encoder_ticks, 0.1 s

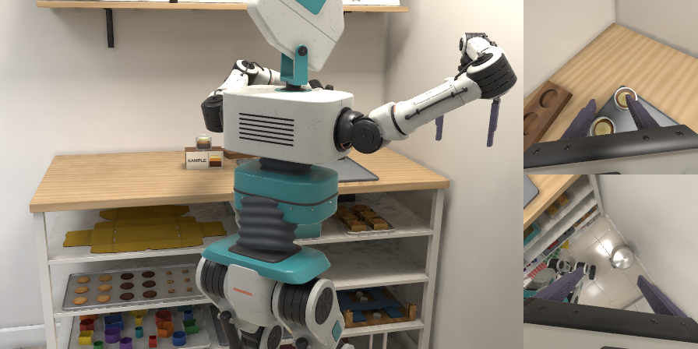R joints 2 120 19 108 125 -98 25, 340 -399 234, 0 0 -100, 0 -100 0, 128. L joints 109 23 -124 64 -89 49 48, 737 215 88, 58 3 -81, 5 -100 0, 71. Torso joints 315. Base. Camera -1274 -777 560, 81 53 -27, 55 -84 1
2066,3408,2262,3272,3465,930,2330,128,3288,2313,641,2779,1037,2600,2594,71,315,0,0,2048

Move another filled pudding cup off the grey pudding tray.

2066,3408,2263,3273,3466,930,2331,128,3267,2244,638,2727,1011,2598,2664,71,315,0,0,2048
